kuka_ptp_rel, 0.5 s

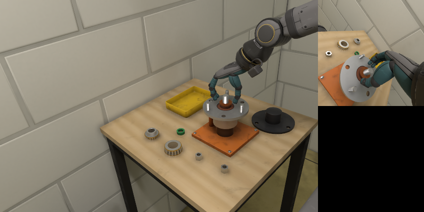R joints -17 -9 -15 126 9 26 -17, 448 41 132, 0 0 -100, 98 21 0, 44, tips 12 11 104, 20 67 105, 5 68 105. Torso joints 449. Base. Camera 67 562 504, 69 -52 -51, -65 -75 -12

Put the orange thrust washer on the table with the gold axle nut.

PTP_REL {A1 -0.04, A2 0.22, A3 -0.02, A4 0.17, A5 0.23, A6 -0.37, A7 -0.19}
GRIP(16.0)
SET_thumb({thumb_x 0.8, thumb_y 11.4, thumb_z -1.5})
SET_index({index_x 0.0, index_y -5.0, index_z -0.5})
SET_middle({middle_x 0.0, middle_y -6.3, middle_z -0.4})
